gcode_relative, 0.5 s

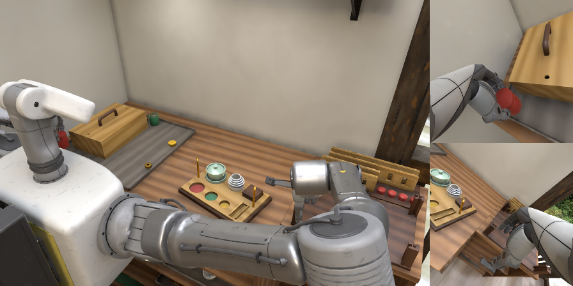R 447 -441 177, 0 0 -100, 100 9 0, 70, tips 12 8 134, 25 94 136, 6 94 135, -11 94 131. L 441 574 116, 2 1 -100, -71 -70 -2, 47, tips 13 -19 134, 26 -82 135, 7 -82 135, -11 -46 60. Base. Camera -247 -572 866, 71 41 -57, 49 -87 -2

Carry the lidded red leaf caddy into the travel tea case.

T1 G91 G1 X0.1 Y-0.1 Z-0.1 A0.0 B0.0 C0.0 S69.8
T2 G91 G1 X20.8 Y-63.9 Z70.2 A-0.1 B0.2 C2.8 S32.1
T2 M100 (thumb) -0.9 -0.5 0.0
